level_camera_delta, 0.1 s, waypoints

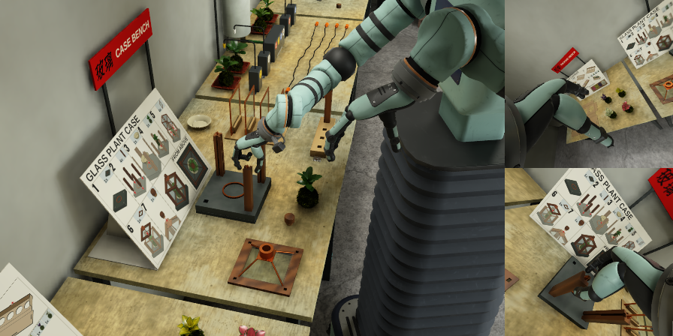R -31 837 1091, -1 100 -1, -95 -1 30, 21, tips 13 16 104, 13 62 105, 5 36 62. L 154 470 654, 0 100 0, 100 0 8, 81, tips 13 10 103, 18 -89 104, 3 -89 105. Base. Camera 1007, -1 61 79, 100 2 0

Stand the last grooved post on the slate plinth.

R504458514500500500501t500499500i500500501m500500500 L500500500500500500500 B500500500
